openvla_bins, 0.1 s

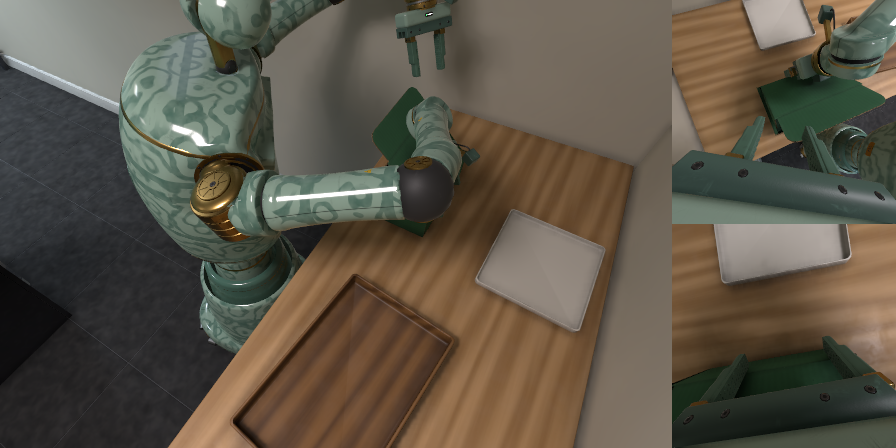R 263 -67 923, 35 69 63, -50 71 -50, 103. L 209 -354 881, 22 86 46, -91 35 -21, 53. Base. Camera 794, -4 -59 -81

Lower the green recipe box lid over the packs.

128 128 128 128 128 128 238 117 138 123 131 135 138 158 128 128 128
